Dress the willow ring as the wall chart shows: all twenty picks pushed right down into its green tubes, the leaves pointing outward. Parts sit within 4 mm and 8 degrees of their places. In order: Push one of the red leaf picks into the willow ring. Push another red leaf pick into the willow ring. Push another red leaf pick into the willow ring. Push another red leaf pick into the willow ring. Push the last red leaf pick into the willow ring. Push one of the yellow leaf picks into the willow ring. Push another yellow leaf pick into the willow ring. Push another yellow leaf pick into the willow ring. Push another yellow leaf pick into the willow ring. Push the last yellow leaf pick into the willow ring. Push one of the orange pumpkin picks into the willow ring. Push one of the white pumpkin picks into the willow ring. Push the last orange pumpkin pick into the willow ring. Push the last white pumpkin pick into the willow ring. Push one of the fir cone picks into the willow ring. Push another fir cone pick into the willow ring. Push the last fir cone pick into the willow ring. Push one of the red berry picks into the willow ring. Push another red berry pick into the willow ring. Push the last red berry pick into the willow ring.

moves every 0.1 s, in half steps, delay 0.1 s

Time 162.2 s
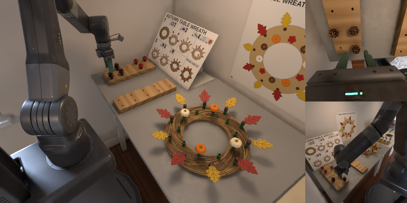C543 R438633461500600500552500415046e417506401

hold
hold
R498520499
R498538499
R498548499
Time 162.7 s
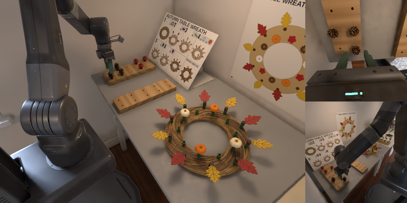C543 R438637461500600500552500415046e417508404

R497544501
R496534500
R496522500
R498512499
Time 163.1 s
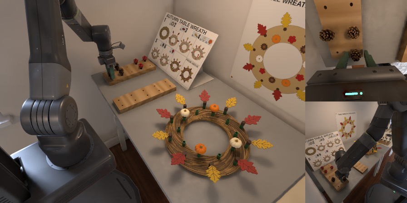C543 R438644461500600500552500415046e417511409

hold
R497502501
R496502500500500500460
R496502500500500500460
R497502501501500498460
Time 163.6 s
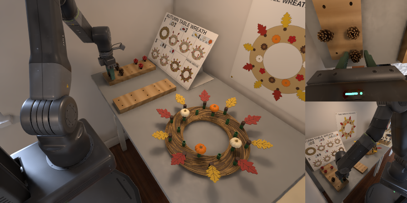C543 R438645461500600500552500415038e417512409

R497502501501500498463
hold
hold
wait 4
R497490501
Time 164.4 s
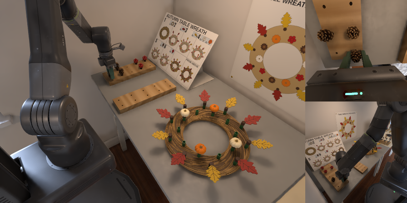C543 R438645461500600500552500415031e417512409

R497478501
R497466501
R498454499
R501438494
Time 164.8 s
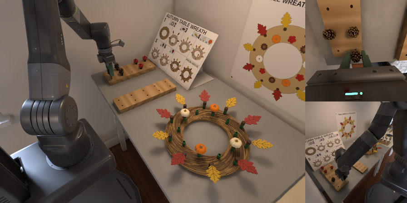C543 R438637461500600501552500415031e417508404

R509426485
R524422465
R539430444
R553454425
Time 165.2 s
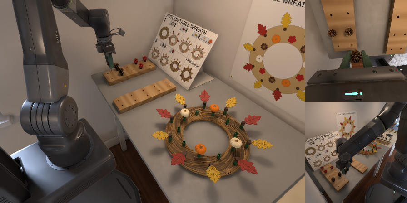C543 R444621454500600501552501415031e419500388

R561480415
R565496413
R566502411
R566502411498500499500
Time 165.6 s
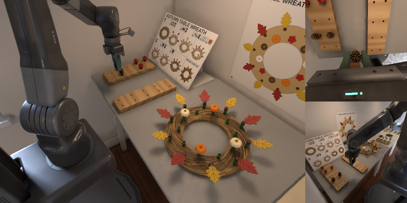C543 R460618433500600501552501415031e424495375

R564502410
R564502410
R567502410
R567502410
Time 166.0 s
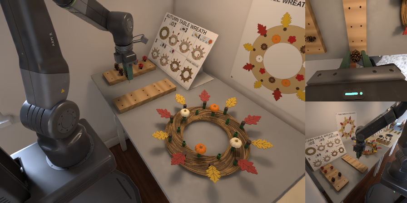C543 R473618416499600501552501415031e427493366

R566502411
R566502411
R566502411
R566502411
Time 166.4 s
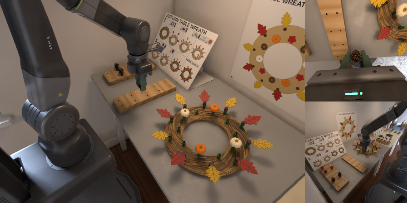C543 R490618394499600501552501415031e430492360

R567502410
R567502410
R567502410
R567502410
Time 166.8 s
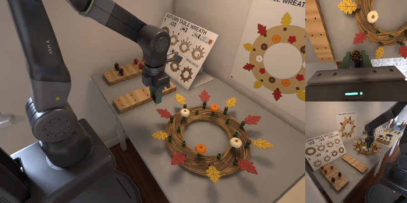C543 R503618377499600501552501415031e436493357

R569502411
R569508411
R565516413
R556538424
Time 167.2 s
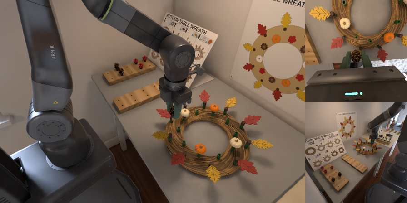C543 R517620358499600501552501415031e447495354

R544558440
R525560466
R508544486
R499524497
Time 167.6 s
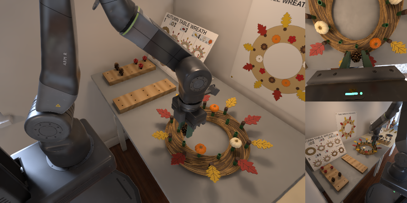C543 R524630350500600500552500415031e459500354

hold
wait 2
R499502502
R498506503
R496510502
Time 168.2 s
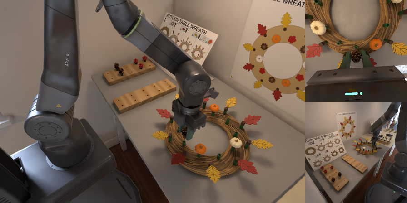C543 R524632350500600500552500415031e461500354

R497512501
R497510501
R497510501
R496510500
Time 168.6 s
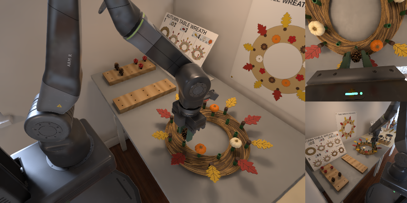C543 R524634350500600500552500415031e463501355

R497510501
R496512502
R496514502
R496512502
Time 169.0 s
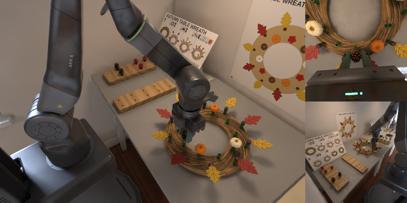C543 R524636350500600500552500415031e464502355

R496510502
R496510502
R496512502
R496510502500500500515
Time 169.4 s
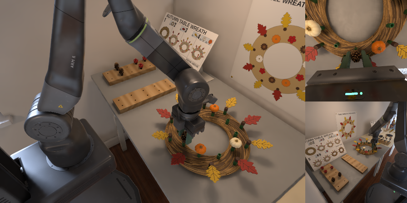C543 R524638350500600500552500415031e466503355

hold
hold
hold
hold
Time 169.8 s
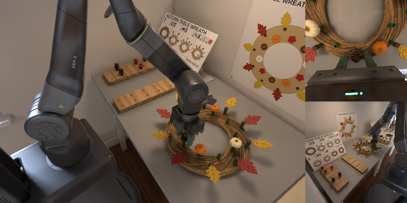C543 R524639350500600500552500415046e467503356

hold
hold
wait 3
R497498501
hold
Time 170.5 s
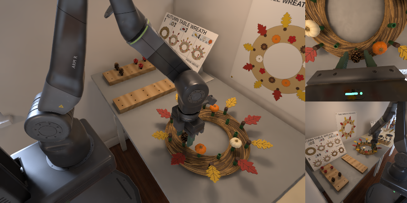C543 R524639350500600500552500415046e466503356

hold
hold
R497488501
R497474501
R496456500
